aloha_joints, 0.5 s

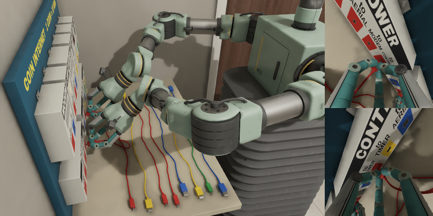R joints 90 23 -100 92 63 -76 -79, 690 -72 955, 74 6 -66, -66 -6 -75, 5, tips 0 -4 144, 11 7 146, -11 8 146. L joints 91 21 -102 95 64 -88 -62, 677 87 956, 77 8 -63, 63 5 78, 2, tips 0 2 142, 11 -5 145, -12 -6 145. Torso joints 339. Base. Camera 556 709 1504, -12 -80 -58, -99 15 0
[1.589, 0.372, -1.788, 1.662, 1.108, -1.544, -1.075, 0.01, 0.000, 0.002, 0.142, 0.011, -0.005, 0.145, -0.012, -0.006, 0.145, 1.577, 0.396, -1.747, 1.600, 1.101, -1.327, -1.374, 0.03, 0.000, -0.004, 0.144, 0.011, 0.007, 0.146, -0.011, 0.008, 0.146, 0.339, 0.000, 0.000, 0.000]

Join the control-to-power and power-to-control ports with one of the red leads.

[1.586, 0.368, -1.787, 1.647, 1.103, -1.537, -1.082, 0.00, 0.000, -0.004, 0.140, -0.010, 0.004, 0.132, 0.009, 0.004, 0.132, 1.575, 0.393, -1.746, 1.588, 1.093, -1.324, -1.375, 0.02, 0.000, -0.001, 0.143, -0.014, -0.001, 0.130, 0.014, -0.002, 0.130, 0.339, 0.000, 0.000, 0.000]
